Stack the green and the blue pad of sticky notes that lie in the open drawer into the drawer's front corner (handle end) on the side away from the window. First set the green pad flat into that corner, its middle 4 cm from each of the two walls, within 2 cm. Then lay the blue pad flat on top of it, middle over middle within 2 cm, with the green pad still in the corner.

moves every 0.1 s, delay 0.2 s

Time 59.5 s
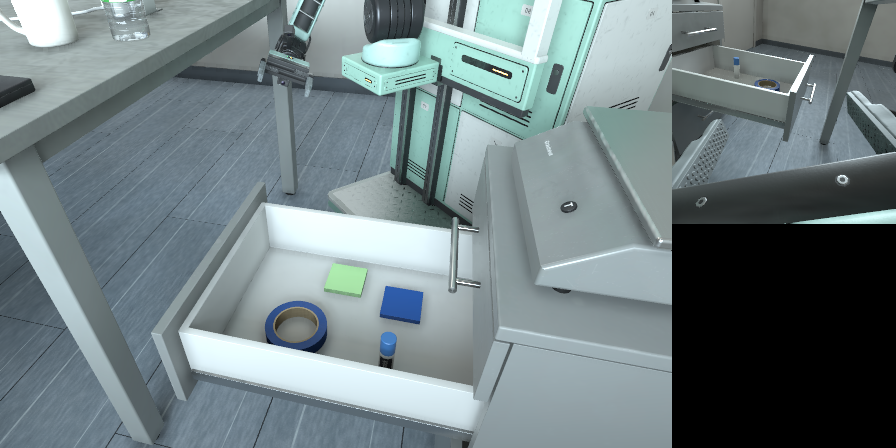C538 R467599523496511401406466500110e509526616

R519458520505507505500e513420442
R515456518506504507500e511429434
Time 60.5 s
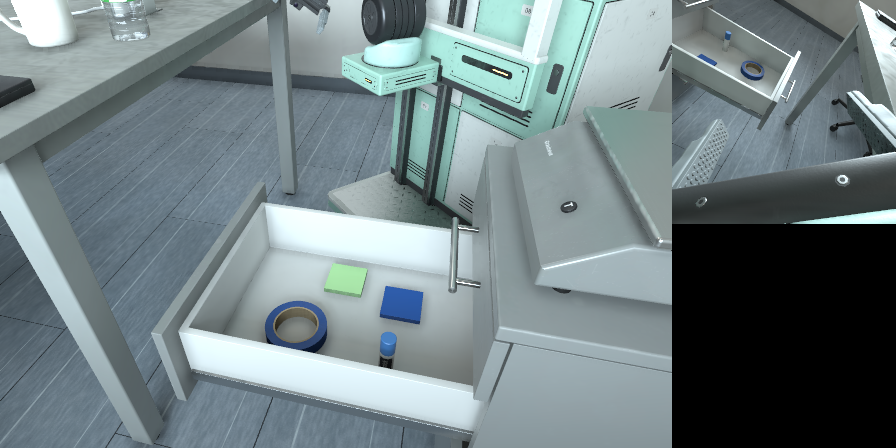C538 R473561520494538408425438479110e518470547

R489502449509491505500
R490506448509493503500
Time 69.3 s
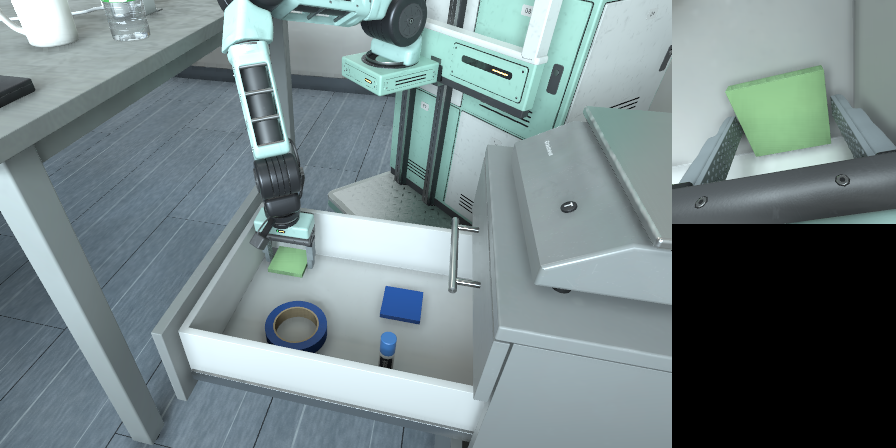C538 R471664428501599511403498523083e460538471

R498493500503498514483e531486476
R498495500502499510500
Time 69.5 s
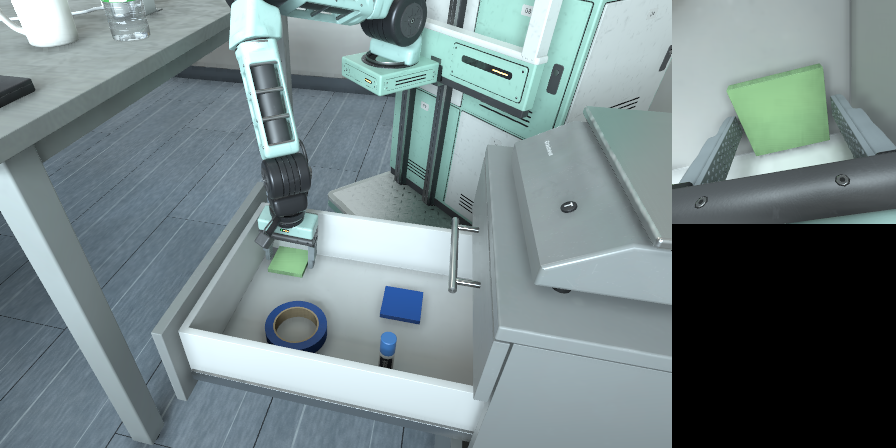C538 R471663427492599513403489523083e465534466

R499498500501500504500
R496500502
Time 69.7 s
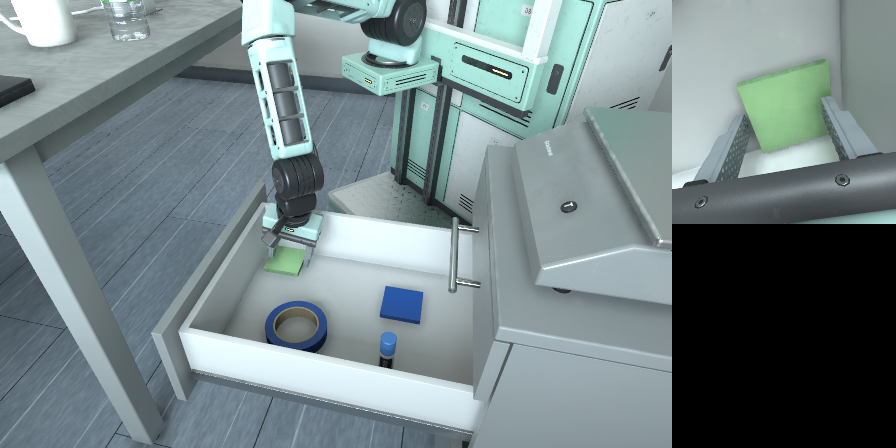C538 R471662428483597515404480521066e471532462

R494500502
R494499502
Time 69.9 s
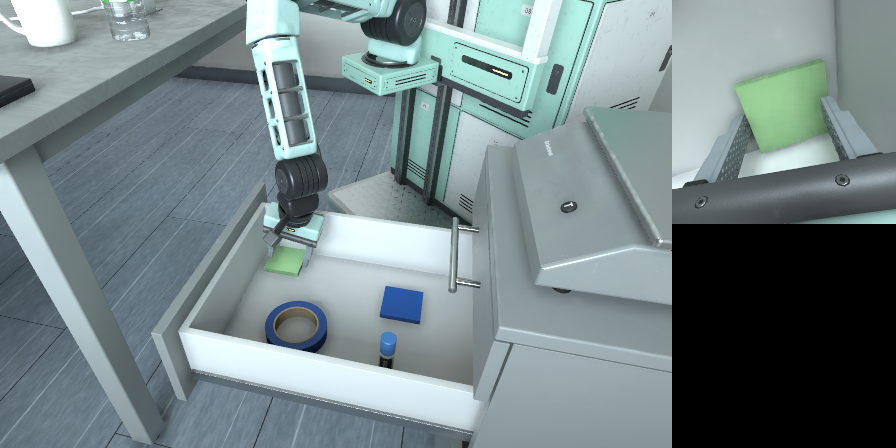C538 R470662428483597515404480521066e471532462

R496499501
R498499500
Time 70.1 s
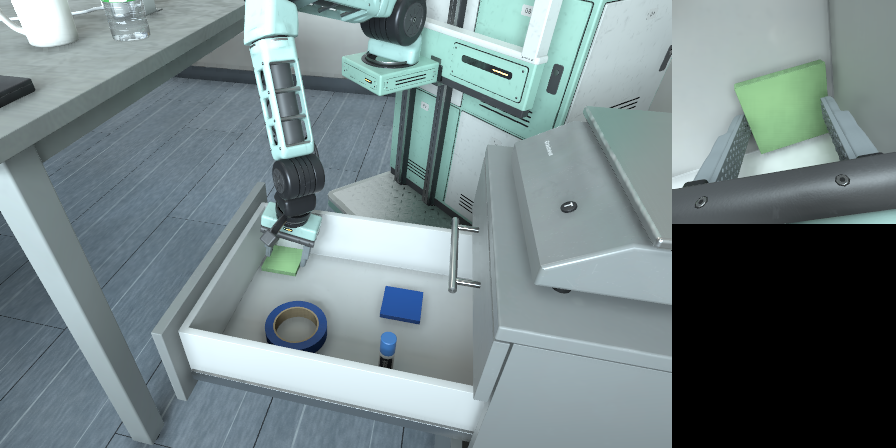C538 R469662428483597515404480521066e470532463

hold
hold
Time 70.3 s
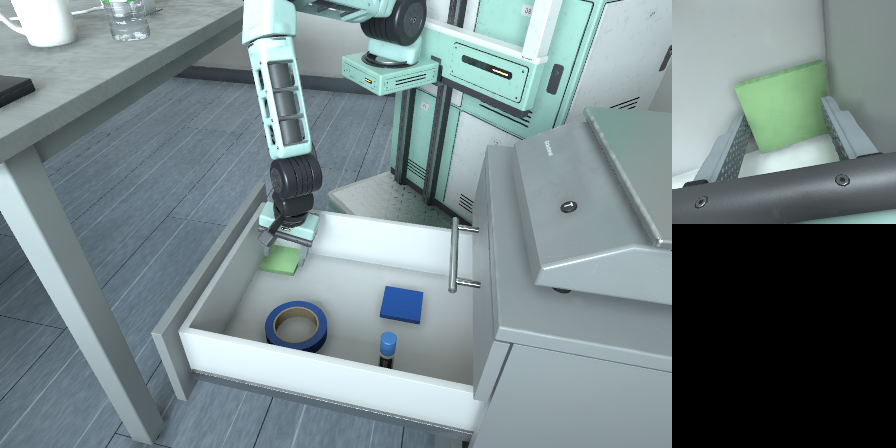C538 R468662428483597515404480521066e470532463

R505494498
R511488496
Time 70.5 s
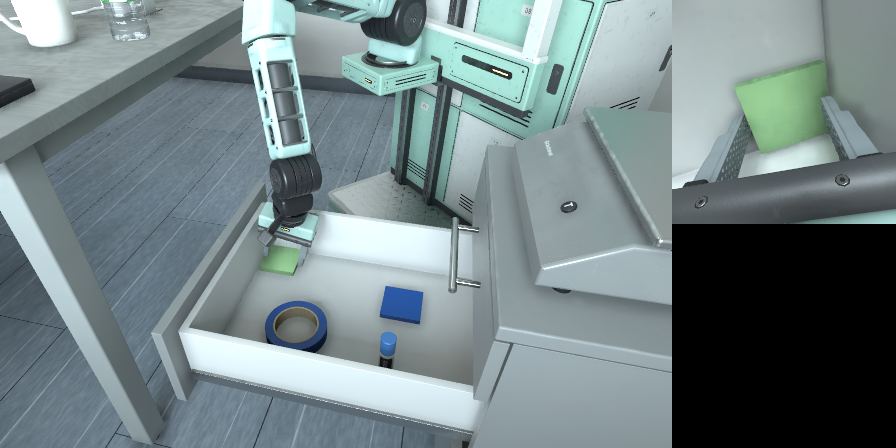C538 R468662428483597515404480521066e470532463

R521484491498499500500
R529483486495499500500
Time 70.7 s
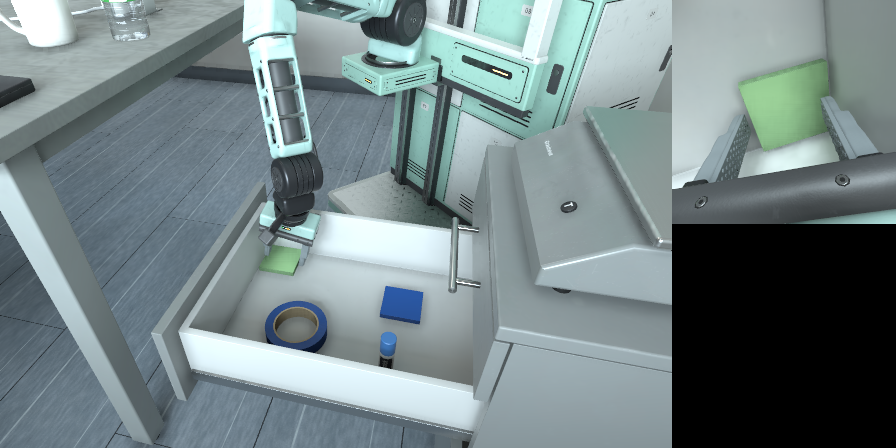C538 R470660427483597515404480521066e471531463

R537484481490500499500
R543485476487500498510
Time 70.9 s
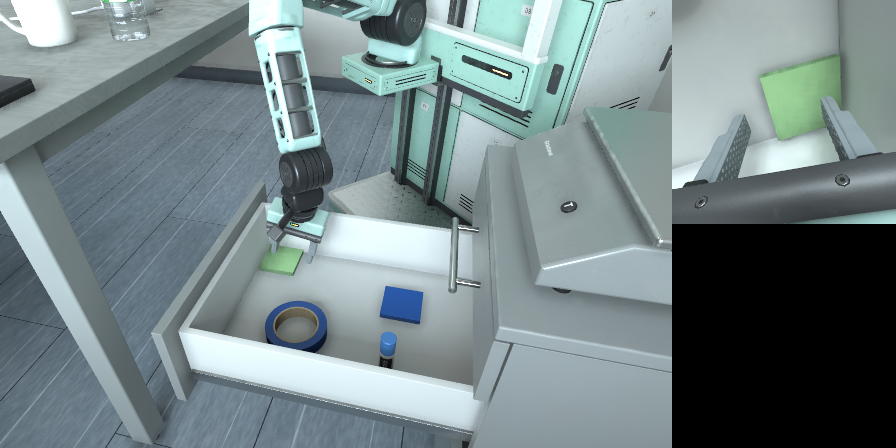C538 R476657424483598511404481521066e474527462

R545487475485499498500
R547489474484499498531
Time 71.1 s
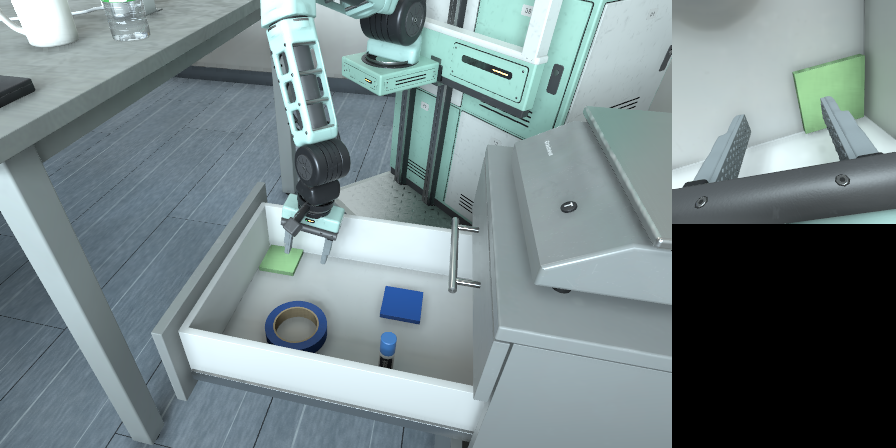C538 R485654419484599502404484523066e479523460

R547491474484499497500
R547494474485499497504
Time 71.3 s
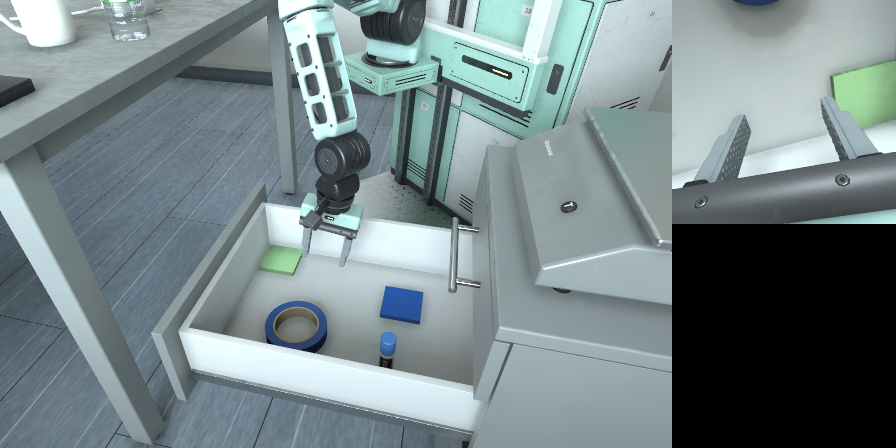C538 R498651412486598487403489524097e487519457

R547497476485499498500
R544500476486500498500
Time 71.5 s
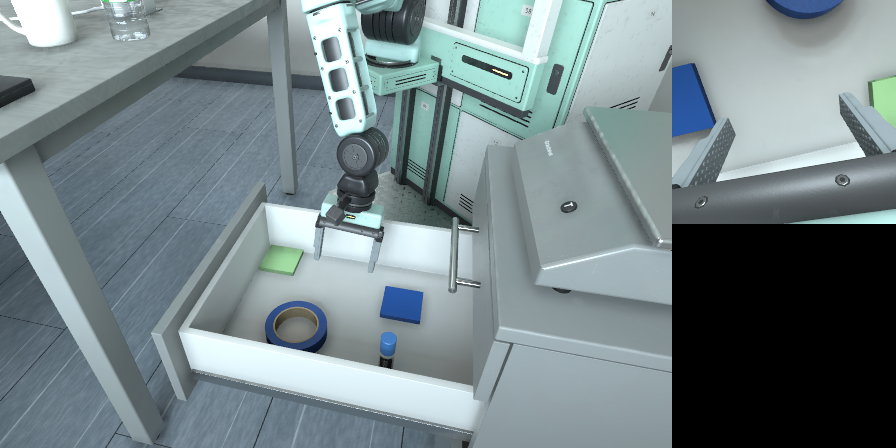C538 R505650408488597479403493524100e495517454

R541504477488500498500
R535508480491500498500
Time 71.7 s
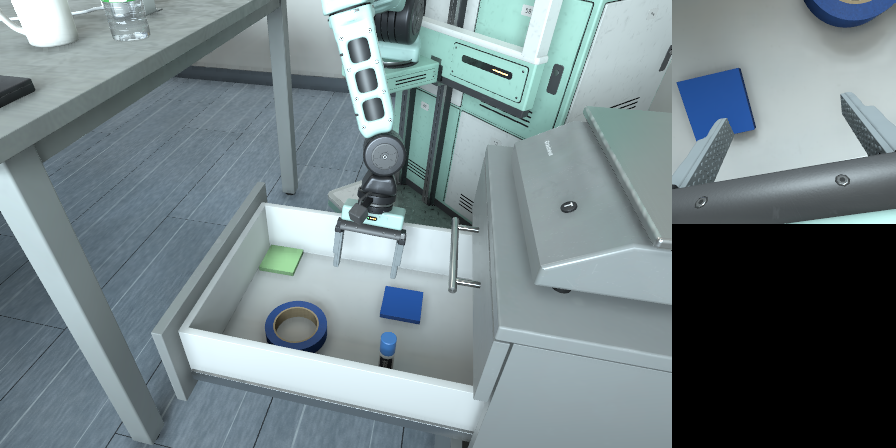C538 R515650403489594469403497524100e498519452

R527512486494500499500
R518515491
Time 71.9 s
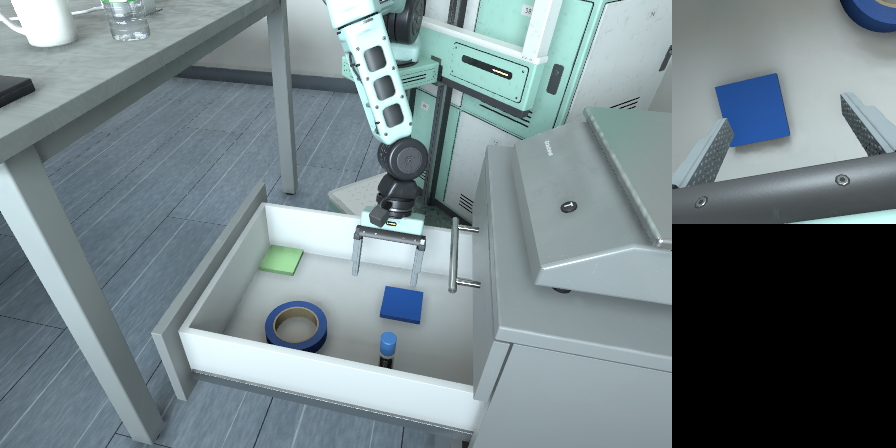C538 R523652398490592463403499524100e498524449

R510514495
R504511498
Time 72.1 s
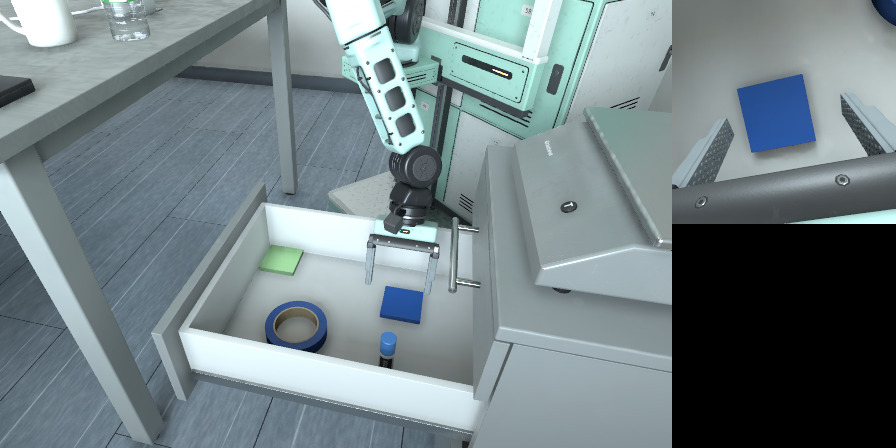C538 R527656396490591461403500524100e499528447

R501505499
R501501500
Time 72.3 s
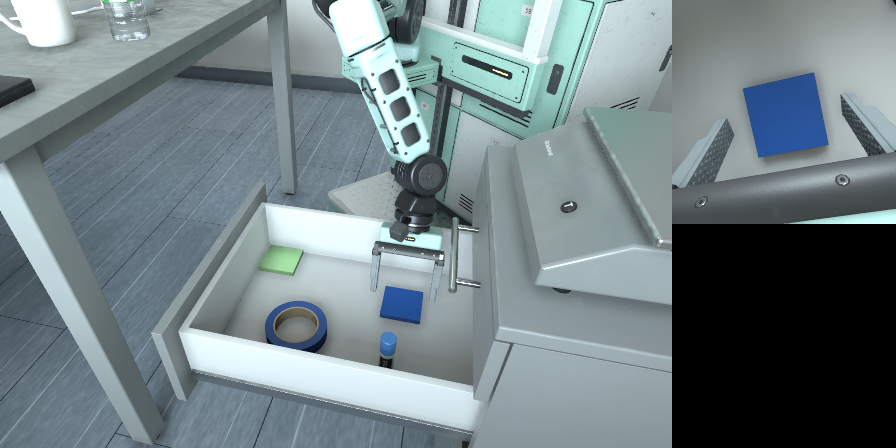C538 R528658396490591461403500524100e499531446

hold
hold
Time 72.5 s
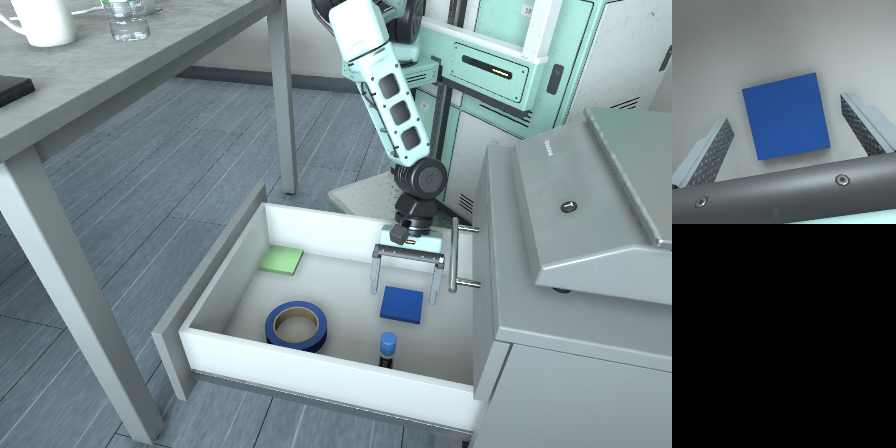C538 R528658395490591461403500524100e499531446

R500503501
R500508501500499500500
R500510500
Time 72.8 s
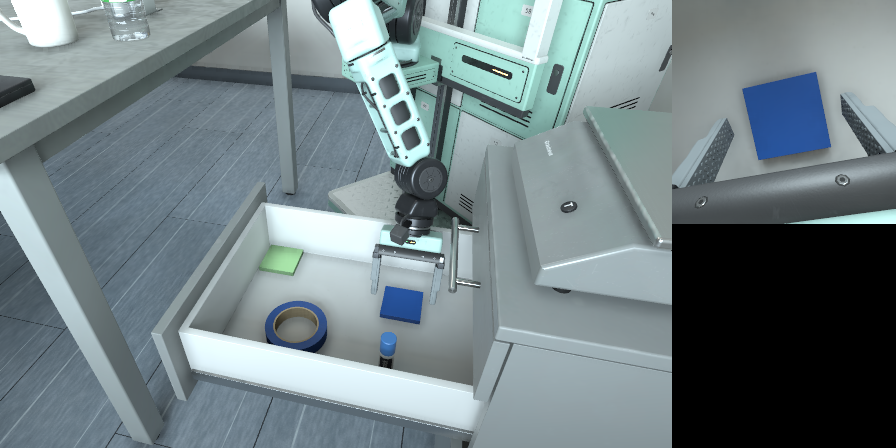C538 R528659396490591461403500524100e499532445

R500509500
R500507500
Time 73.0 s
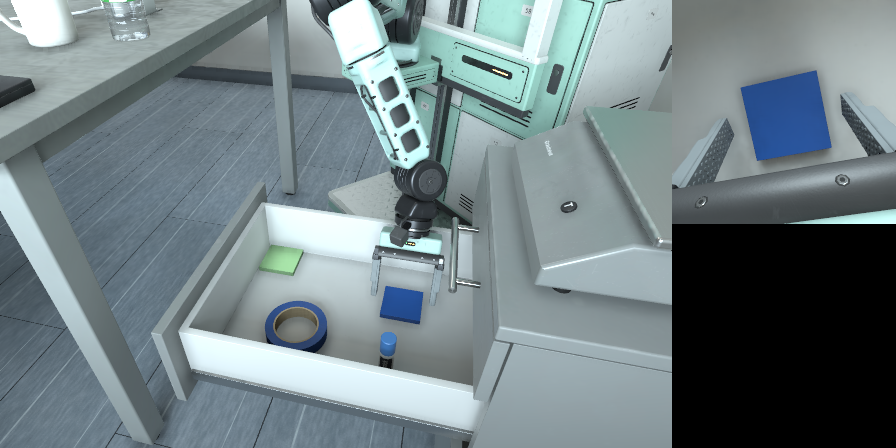C538 R528661396491591461403500523100e498534445

R500505500500500500472
hold
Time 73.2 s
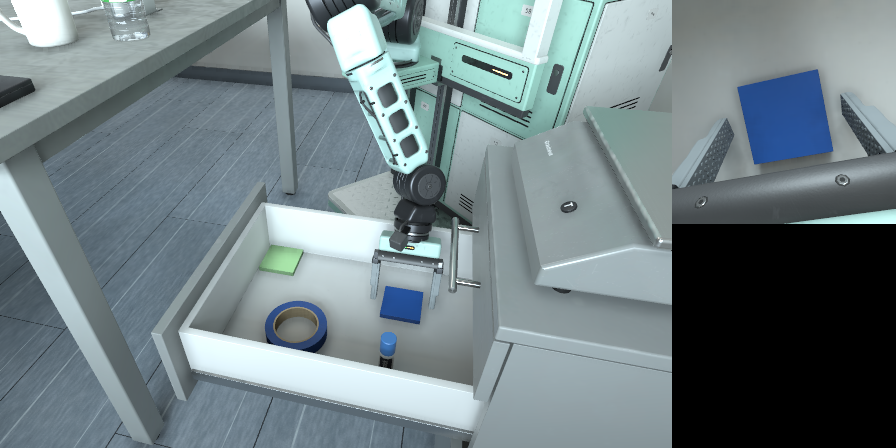C538 R528663396491591461403500523100e498536444

hold
hold
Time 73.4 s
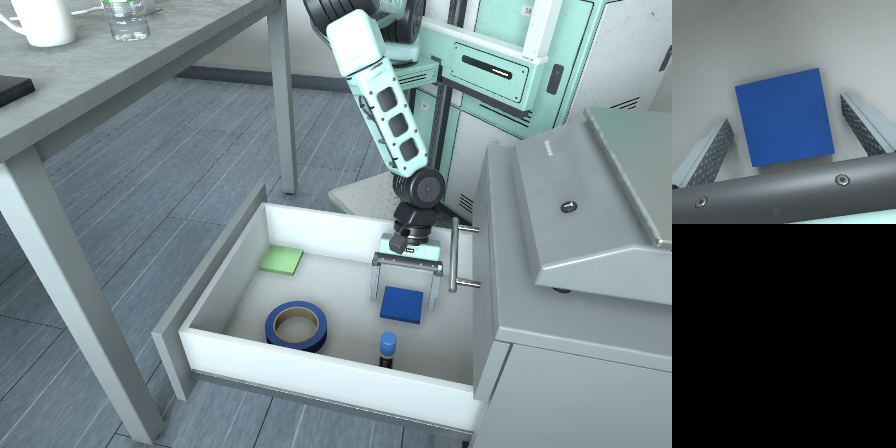C538 R528664396491591461403500523100e498537444

hold
hold
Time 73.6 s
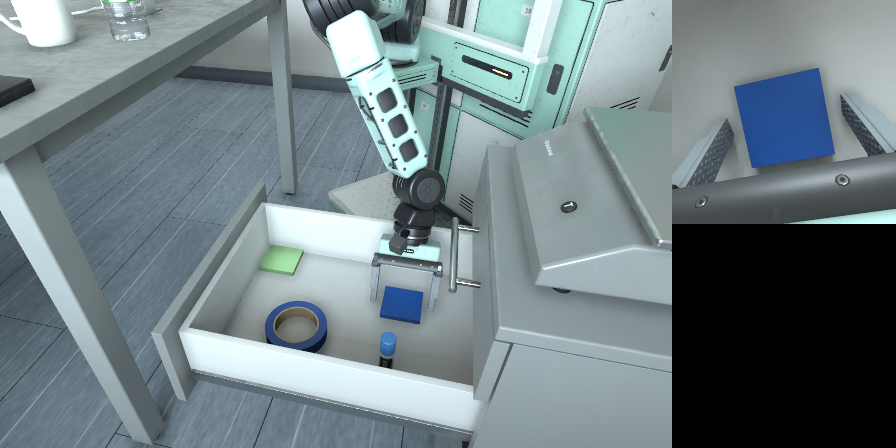C538 R528664396491591461403500523095e498537444

R500498501
R497492502500501500500
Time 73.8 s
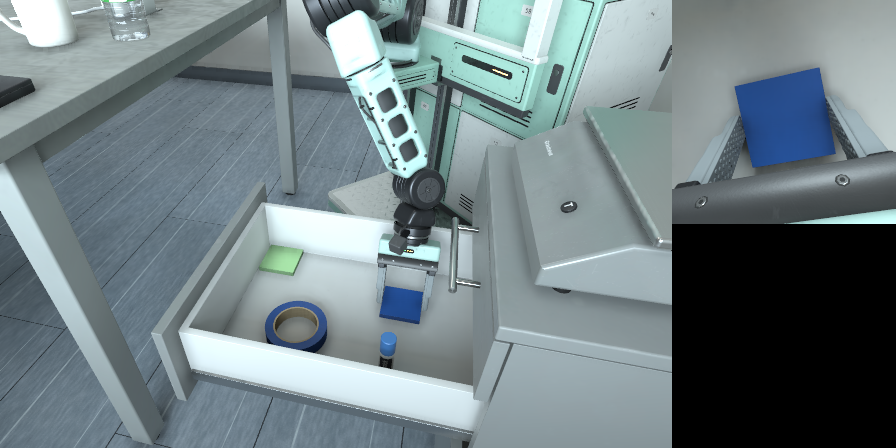C538 R528664396491591461403500523075e498537444

R493485502500502500500
R485481505500507500500
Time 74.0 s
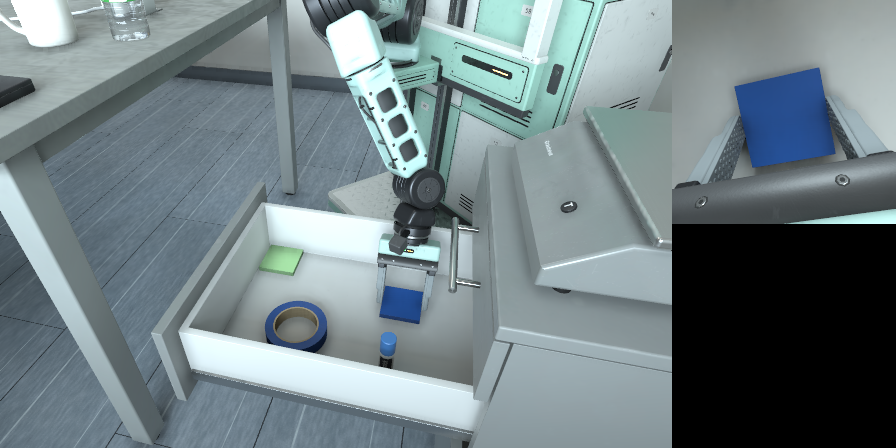C538 R528663396491592461403500523075e498535445

R477480509500514500500
R472483511500521500500
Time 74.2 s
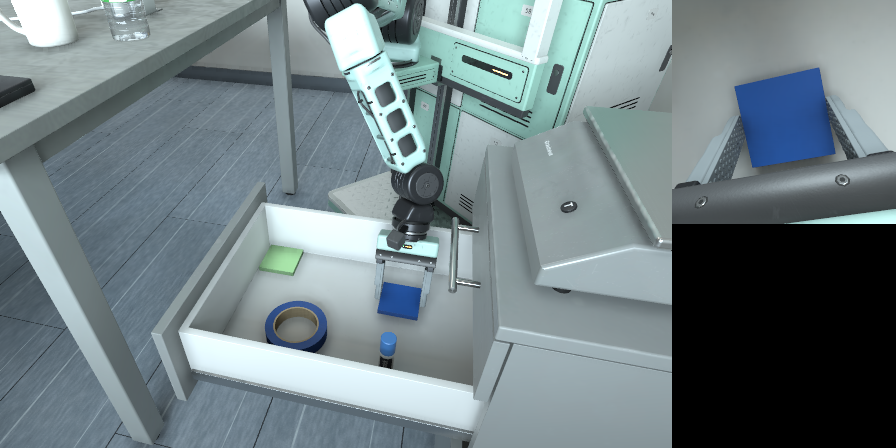C538 R524659397489592461404500528075e496532447

R470487511500526500500
R470490512500527501500
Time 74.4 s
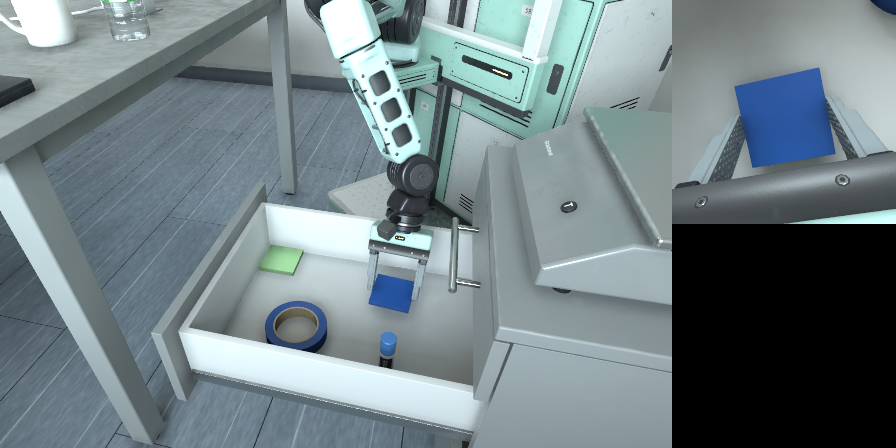C538 R520656399485591462407501538075e494528449

R469491512500528501500
R469493513500528500500
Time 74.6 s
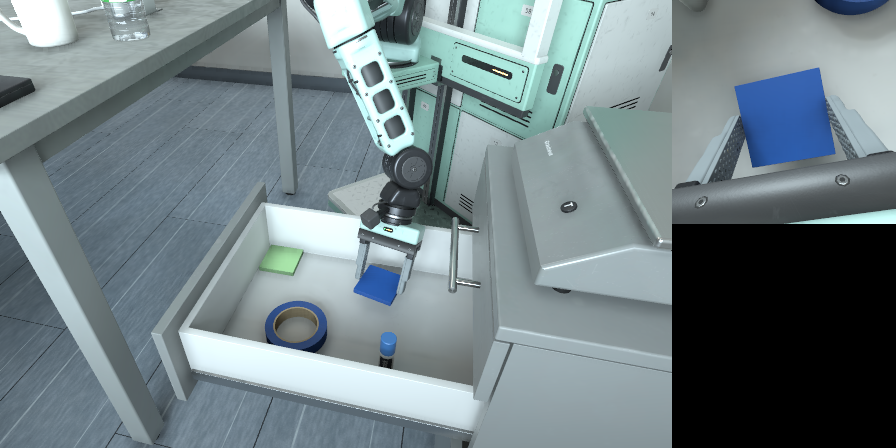C538 R513653401478592466417501556075e492526451

R469495513500528500500
R470496513500528501500
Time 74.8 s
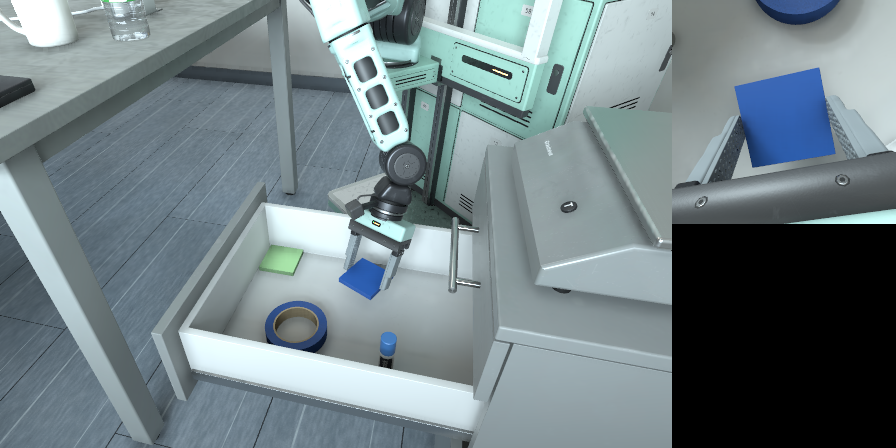C538 R507652404471591471430501572075e490525452

R470496513500528501500e495498504
R470497513500528500500
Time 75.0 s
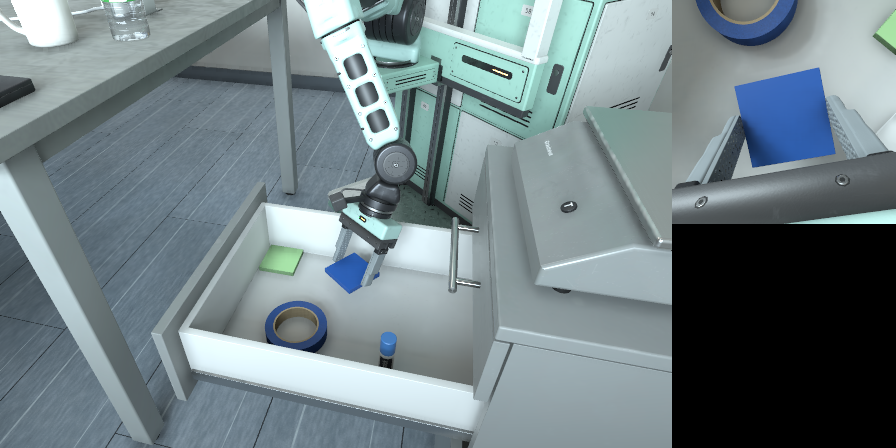C538 R500651407466591478447501585075e489525453

R471498513500528500500
R471499514500528500500
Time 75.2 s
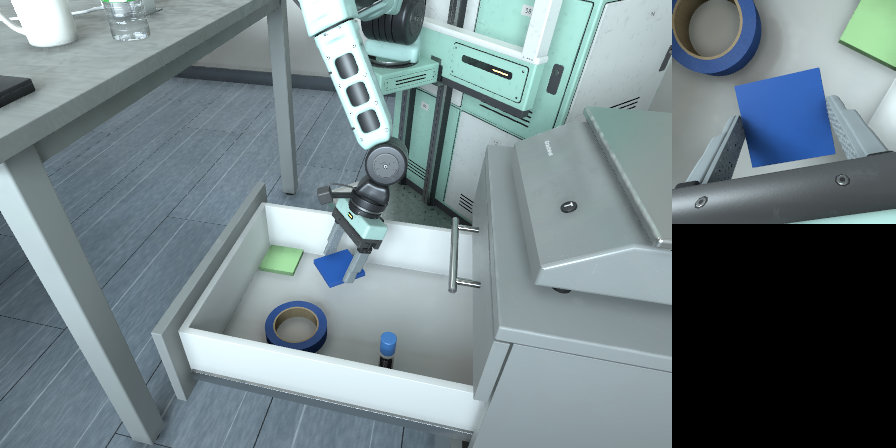C538 R493650410462591486466500594075e487525454

R471500514500527500500
R472502513501524500500
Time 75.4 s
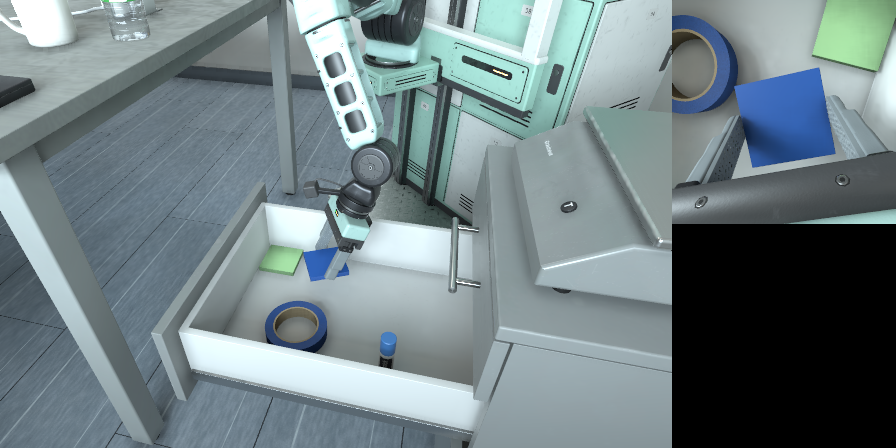C538 R487650413460591494487501599075e484525456

R473504512501519500500
R474506511500512501500
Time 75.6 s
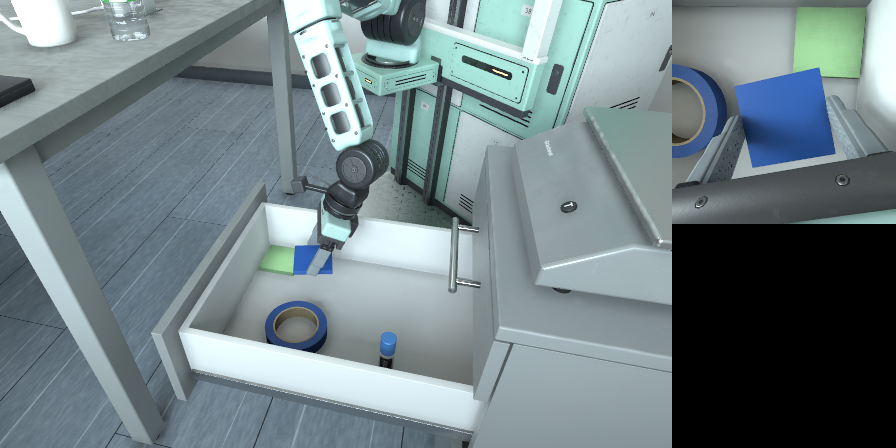C538 R481650415460591502507501600075e481527457

R477508509500507501500
R484509506500503500500
